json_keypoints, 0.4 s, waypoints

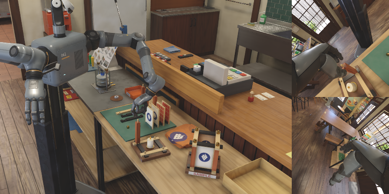R 416 -504 554, 0 0 -100, 64 -77 0, 96, tips 17 -13 122, 29 106 123, 6 107 125, -18 107 121. L 458 180 240, 1 1 -100, 64 77 1, 35, tips 17 -21 123, 26 -72 125, 6 -72 124, -13 -41 66. Base. Camera 1273 -1203 1149, -44 78 -45, 87 50 2
{"right": {"points": [416.5, -503.6, 674.3, 379.5, -459.3, 554.1, 453.4, -548.7, 554.4], "thumb": [16.9, -12.7, 121.9], "index": [29.1, 106.0, 123.5], "middle": [5.6, 107.0, 124.6], "ring": [-18.0, 106.8, 121.1]}, "left": {"points": [456.2, 178.7, 360.0, 475.5, 200.7, 240.4, 440.4, 158.4, 239.6], "thumb": [16.9, -20.8, 123.5], "index": [25.8, -72.3, 124.8], "middle": [5.6, -72.3, 124.5], "ring": [-13.1, -40.6, 66.5]}, "base": [0.0, 0.0, 0.000]}

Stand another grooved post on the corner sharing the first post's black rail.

{"right": {"points": [416.7, -502.3, 674.4, 379.7, -458.2, 554.2, 453.6, -547.6, 554.6]}, "left": {"points": [462.8, 328.1, 362.8, 479.7, 350.1, 242.8, 445.7, 306.4, 242.8], "thumb": [17.0, -20.7, 123.5], "index": [26.3, -72.3, 124.8], "ring": [-13.2, -40.6, 66.6]}}
